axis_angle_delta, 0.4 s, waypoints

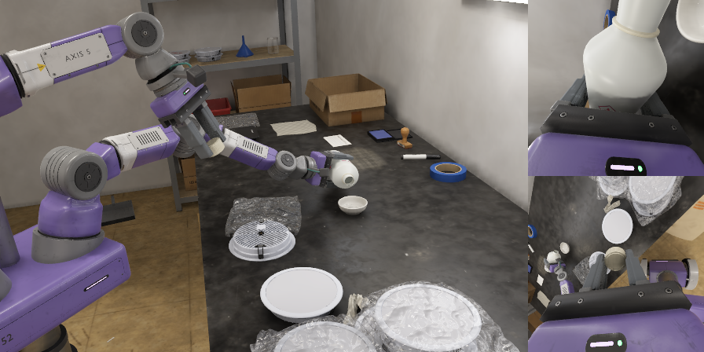R 421 225 400, 30 30 -91, 9 -95 -29, 35. L 339 884 75, 47 83 -31, -16 -26 -95, 80. Camera 1027 -397 699, -57 72 -40, 80 59 -8

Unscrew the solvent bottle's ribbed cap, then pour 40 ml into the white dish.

right position: 0.0 0.0 0.0; gripper: 2.6
left position: 0.0 0.0 0.1; rotation: 0.92 0.40 -0.02 0.1; gripper: 7.4
